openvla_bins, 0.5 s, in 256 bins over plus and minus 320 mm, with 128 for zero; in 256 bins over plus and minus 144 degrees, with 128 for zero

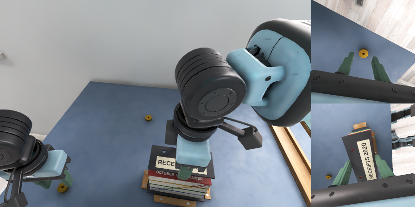R 62 124 337, -1 72 70, -14 69 -71, 58. L -256 207 395, 0 72 69, -100 5 -5, 45. Base. Head 0 44. Camera 1230, 0 -72 -69

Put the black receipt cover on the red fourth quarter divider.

128 130 128 128 128 129 119 128 128 128 128 128 128 104 128 128 128 128 128
